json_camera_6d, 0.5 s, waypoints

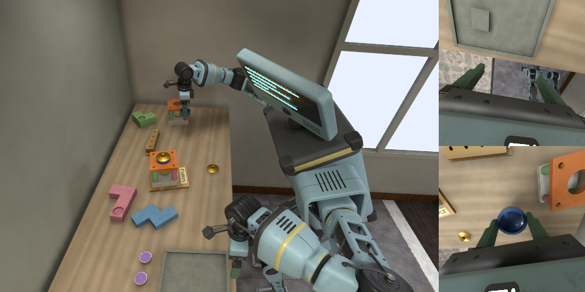R -174 -178 1349, -6 77 63, -14 -64 76, 59. L 45 320 790, -7 77 64, 5 -64 77, 110. Base. Camera 1717, 7 -77 -64
{"right": {"position": [-0.174, -0.178, 1.349], "rotation": [-0.988, 0.040, -0.149, -0.140, -0.637, 0.758], "gripper": 0.059}, "left": {"position": [0.045, 0.320, 0.790], "rotation": [-0.996, -0.086, -0.004, 0.052, -0.636, 0.770], "gripper": 0.110}, "base": [0.000, 0.000, 0.000]}

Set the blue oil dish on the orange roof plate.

{"right": {"position": [-0.216, -0.253, 1.433], "rotation": [-0.987, 0.042, -0.157, -0.148, -0.639, 0.755], "gripper": 0.051}, "left": {"position": [0.045, 0.320, 0.790], "rotation": [-0.996, -0.084, -0.005, 0.050, -0.638, 0.769], "gripper": 0.110}, "base": [0.000, 0.000, 0.000]}
